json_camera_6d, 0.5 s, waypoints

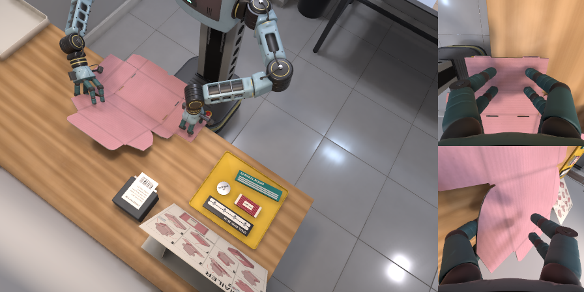R -489 -171 1237, 26 94 21, 78 -7 -63, 62, tips 19 -39 130, 19 39 131, -19 39 131, -19 -39 131. L -109 -90 1320, -10 38 92, -55 75 -37, 45, tips 18 30 131, 19 -31 131, -19 -31 131, -19 31 131. Base. Camera 1215, 10 -38 -92
{"right": {"position": [-0.489, -0.171, 1.237], "rotation": [0.575, -0.323, 0.752, 0.777, -0.073, -0.626], "gripper": 0.062, "thumb": [0.019, -0.039, 0.130], "index": [0.019, 0.039, 0.131], "middle": [-0.019, 0.039, 0.131], "ring": [-0.019, -0.039, 0.131]}, "left": {"position": [-0.109, -0.090, 1.320], "rotation": [0.828, 0.545, -0.131, -0.551, 0.749, -0.369], "gripper": 0.045, "thumb": [0.018, 0.030, 0.131], "index": [0.019, -0.031, 0.131], "middle": [-0.019, -0.031, 0.131], "ring": [-0.019, 0.031, 0.131]}, "base": [0.000, 0.000, 0.000]}

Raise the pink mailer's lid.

{"right": {"position": [-0.463, -0.224, 1.221], "rotation": [0.101, -0.371, 0.923, 0.833, -0.476, -0.283], "gripper": 0.062, "thumb": [0.018, -0.038, 0.131], "index": [0.019, 0.039, 0.131], "middle": [-0.019, 0.039, 0.131], "ring": [-0.019, -0.040, 0.131]}, "left": {"position": [-0.111, -0.083, 1.337], "rotation": [0.827, 0.546, -0.134, -0.553, 0.747, -0.370], "gripper": 0.045, "thumb": [0.018, 0.030, 0.132], "index": [0.019, -0.031, 0.131], "middle": [-0.019, -0.030, 0.131], "ring": [-0.019, 0.031, 0.131]}, "base": [0.000, 0.000, 0.000]}
